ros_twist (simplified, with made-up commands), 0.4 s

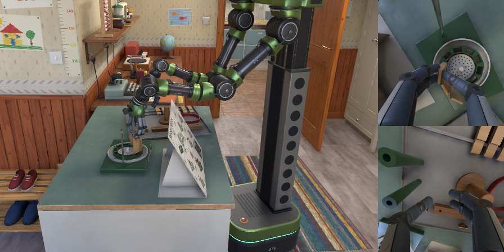R 644 -201 122, 1 0 -100, -97 -25 -1, 31, tips 0 -25 145, 12 23 147, -12 24 147. L 791 209 137, 10 21 -97, 61 -78 -11, 2, tips 0 9 144, 12 -10 147, -12 -10 147. Base. Camera 993 1627 790, -28 -87 -39, -95 30 2

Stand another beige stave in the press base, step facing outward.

right_twist: {linear: {x: 0.000, y: 0.000, z: 0.000}, angular: {x: 0.00, y: 0.00, z: 0.00}}
right_gripper: {position: 0.031}
right_thumb: {thumb_x: 0.000, thumb_y: 0.000, thumb_z: 0.000}
right_index: {index_x: 0.000, index_y: 0.000, index_z: 0.000}
right_middle: {middle_x: 0.000, middle_y: 0.000, middle_z: 0.000}
left_twist: {linear: {x: 0.004, y: -0.003, z: -0.019}, angular: {x: 0.08, y: 0.08, z: 0.04}}
left_gripper: {position: 0.000}
left_thumb: {thumb_x: 0.000, thumb_y: 0.000, thumb_z: 0.000}
left_index: {index_x: 0.000, index_y: 0.000, index_z: 0.000}
left_middle: {middle_x: 0.000, middle_y: 0.000, middle_z: 0.000}
cmd_vel: {linear: {x: 0.000, y: 0.000}, angular: {z: 0.000}}
